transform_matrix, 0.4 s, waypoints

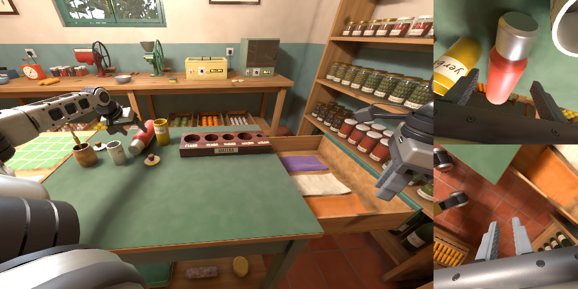R 481 -97 981, 0 -2 -100, 100 -2 0, 22. L 399 691 891, 47 16 -87, -57 81 -16, 82. Base. Head 35 34. Camera 112 51 1235, 67 48 -57, 58 -81 0
right matrix: 0.017 1.000 -0.002 0.481 1.000 -0.017 -0.021 -0.097 -0.021 -0.002 -1.000 0.981; gripper: 0.022
left matrix: -0.675 -0.567 0.473 0.399 -0.567 0.808 0.160 0.691 -0.473 -0.160 -0.866 0.891; gripper: 0.082
base: 0.000 0.000 0.000
head: 0.619 0.601

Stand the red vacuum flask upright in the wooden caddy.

right matrix: 0.017 1.000 -0.003 0.481 1.000 -0.017 -0.022 -0.097 -0.022 -0.002 -1.000 0.981
left matrix: -0.672 -0.565 0.479 0.433 -0.564 0.809 0.164 0.702 -0.480 -0.159 -0.862 0.831
